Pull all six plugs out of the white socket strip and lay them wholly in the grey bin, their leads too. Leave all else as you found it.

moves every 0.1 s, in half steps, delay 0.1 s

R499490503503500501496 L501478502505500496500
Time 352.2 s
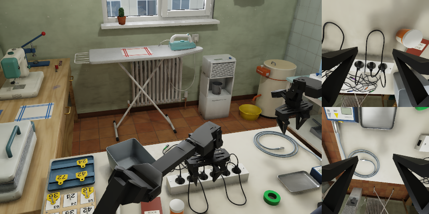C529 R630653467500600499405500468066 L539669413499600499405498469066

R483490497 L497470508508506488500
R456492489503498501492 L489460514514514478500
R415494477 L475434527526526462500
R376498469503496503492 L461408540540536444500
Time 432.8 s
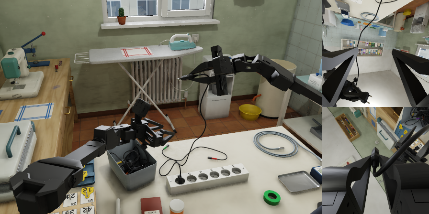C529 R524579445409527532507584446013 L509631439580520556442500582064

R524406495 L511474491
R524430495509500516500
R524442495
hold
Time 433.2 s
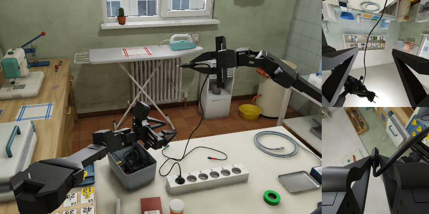C529 R524573445407520532502587451013 L510629438581513557443498582064

hold
hold
hold
hold
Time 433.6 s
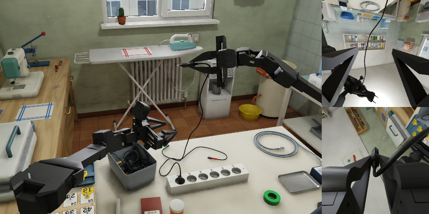C529 R524573445407520532502587451013 L510629438581513557443498582064

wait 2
L526498508503504497500
L551508525503508497500
L587520546504514498500
L612522563504516498493
L624520569504516498500
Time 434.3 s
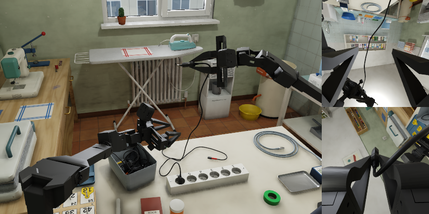C529 R524573445407520532502587451013 L517634443584514553446499584063

L620516566504512498491
L602504555
L582494544505502498460
L551484530505500498460
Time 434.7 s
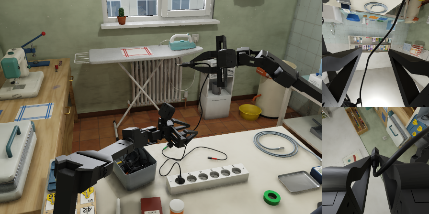C529 R524573445407520532502587451013 L535640453587514548452499588046

L527480516505500498460
hold
L502476505
hold
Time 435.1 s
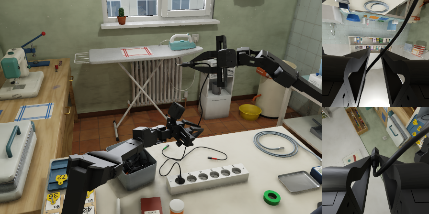C529 R524573445407520532502587451013 L540640455587514547452499588010

hold
hold
hold
hold
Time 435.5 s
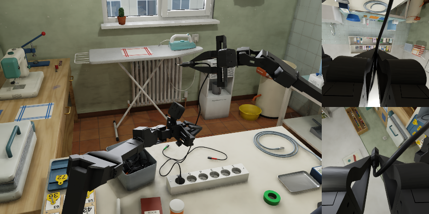C529 R524573445407520532502587451013 L540640455587514547452499588000

R538466500491506513500 L486466504504498498500
R556480507473512519500 L471452504502496499500
R587502517449520523500 L447430504502492499500
R614522529430528530500 L423400504504488498500
R634540538413538535500 L412368500508486498500
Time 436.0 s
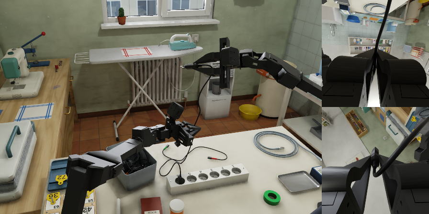C529 R530576446409521535493576436013 L537640456586517548451501587000

R642554541402544540500 L414352500510484498500
R629568536397548540500 L428344496512486497500
R605580529394548537500 L444338493514486496500
R561592518391546532500 L461326491516486493500
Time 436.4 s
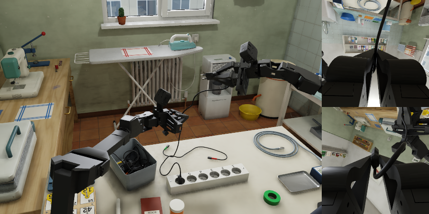C529 R549589453414527543463525411013 L524625457582517555444502583000

R518602511390544524500 L472318491518486492500
R475610503392542514500 L482314489520488491500
R437620498397540505500 L487314486519488489500
R406618492415534497500 L494314483521490488500
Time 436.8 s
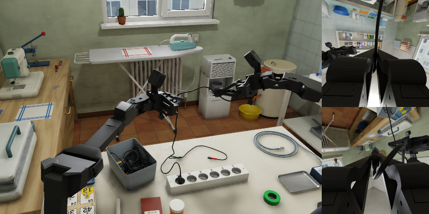C529 R552608456422545542441464428013 L520606458578513561438502579000

R386602486435524492500 L497314479521490488500
R375588487455512488500 L497320479522490490500
R376574488470504487500 L494338483520490491500
R394552494482500490500 L496372486515492493500
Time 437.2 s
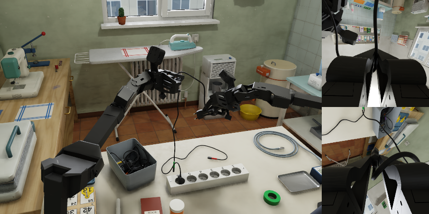C529 R535628455431565532429446455013 L520582458575504566433501575000

R416532494490498493532 L498408492511494495500
R447510495 L498432490
R473502493498496496500
R491484491
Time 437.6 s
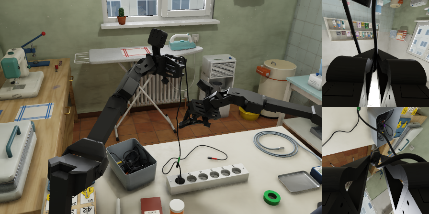C529 R523636454434570527426446459029 L521572457573501568432499573000

R502474490 L490468492508500498500
R512470488501498502500 L488472492513498505500
R525472482499500498500 L480470494523494516500
R540476473498500492500 L466462493541490536500
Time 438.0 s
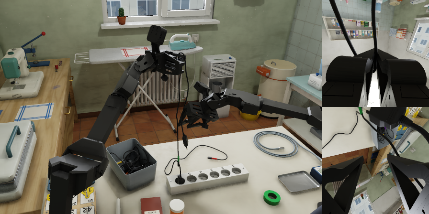C529 R523637454436572526425448460045 L520570457573500569431496573000

R548478461496502486497 L448452493559484557500
R539490451494506477500 L429436489576480580500
R524510443492510468500 L410418482586476593500
R500526443493512466500 L398402474590474602500
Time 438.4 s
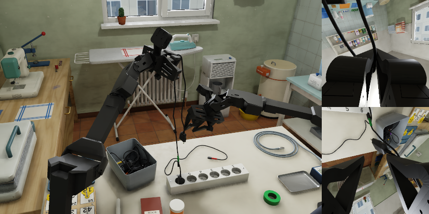C529 R529640449446581524418456464042 L515571460567506574436453561000

R480548446494512463495 L390396471589474609500
R468558453498512461500 L387404470585476613500
R466556459500512462500 L386416473577476616500
R466556465502512466500 L386430473573476621500
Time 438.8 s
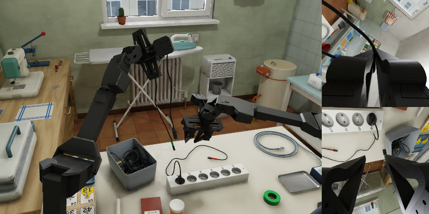C529 R527650440467591524408474472037 L500564460553508585480404522000

R468558468502510471500 L386440473567476623500
R474558477503508477500 L389450474560478627500
R478556486504506485497 L395460478551480626500
R482550495505506491500 L409464480543482619500
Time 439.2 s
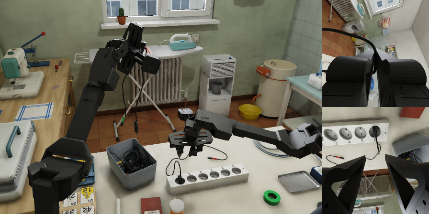C529 R522663435486596525403492477037 L484561460536510593550414490000

R486544502505504496500 L425466479535486605500
R489532505 L446464478526490581500
R492520506 L461464476519492555500
R494508505502500504500 L473462475513496529500
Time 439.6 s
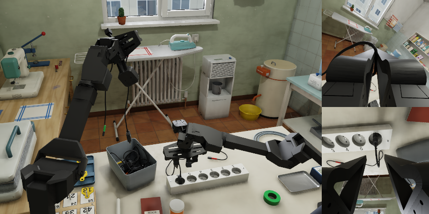C529 R521672435491596527402497479034 L473561460523513596589458484000

hold
hold
hold
hold
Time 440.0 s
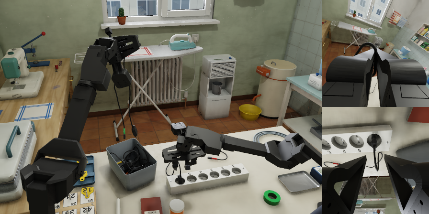C529 R520674435491596527402497479034 L472562461521514597593467484000

hold
hold
hold
hold
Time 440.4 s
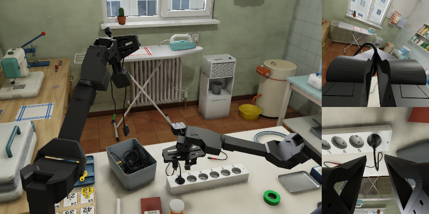C529 R520674435491596527402497479034 L472562461521514597593467484000

hold
hold
hold
R502514504502500499500 L490488474498498501500
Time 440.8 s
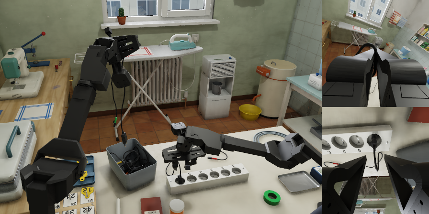C529 R520674435491596527402497479034 L472562461521514597593467484000

R502538505 L490522474485498505500
R502558505502502499500 L492570477464498508500
R500560504 L494606481450500510500
R498546505 L495632485440500512500
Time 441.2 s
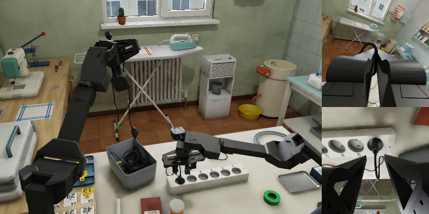C529 R521682435493596527402499479034 L471570460520527594594468489000

R497530508502500504466 L497652493433500513500
R497512508 L498668496430498515500
L500666496430496510500
L501656493432486500500
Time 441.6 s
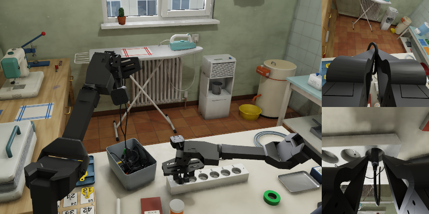C529 R521689435493596527402499479017 L471597459516562577596474501000

L504654494434474491500
L504652494436458485500
L501652493438444480500
L500642491441426476500
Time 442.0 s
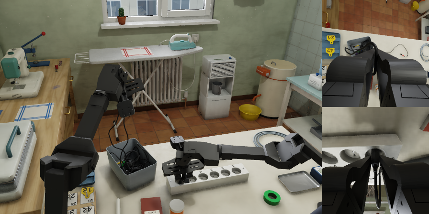C529 R521689435493596527402499479013 L471624458510586549593474527000

L499630489446406474500
L499608487453388473500
L499592487461376476500
L501578484467368480500
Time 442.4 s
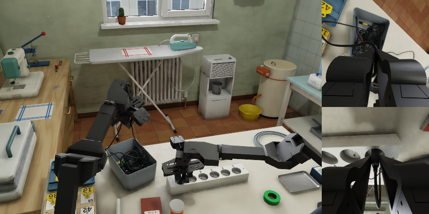C529 R521689435493596527402499479013 L471648456504597523558479579000

L506572484471366485500
L511560486475364489500
L517552488481364491500
L522538494488362492500
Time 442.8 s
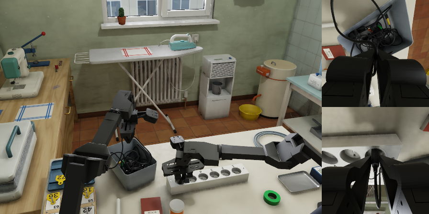C529 R521689435493596527402499479013 L471662454501600507482494598000

L522530501495362494500
L521528508499360494500
L518526516502360495500
L515528524506362493500
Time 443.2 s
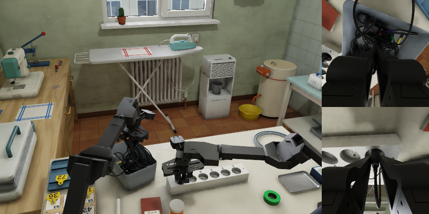C529 R521689435493596527402499479013 L474669454500600502415499553000

L510528533509362491500
L507520543515362489500
L500516548518362485500
L492514550517362484500
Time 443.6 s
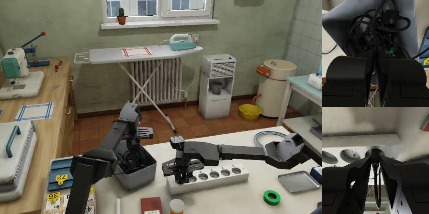C529 R521689435493596527402499479013 L475676458501600505403502475000

L481512546514360483500
L474516538510360482500
L471514533507360481500
L470514525502360481500
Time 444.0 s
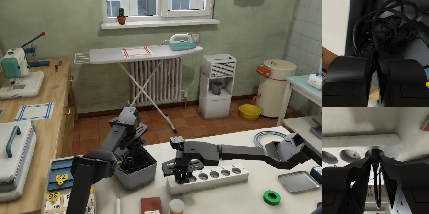C529 R521689435493596527402499479013 L473680463502599512453511413000

L468514517499360483500
L467512509495360485500
L471510504493362485500
L478506499493374490500
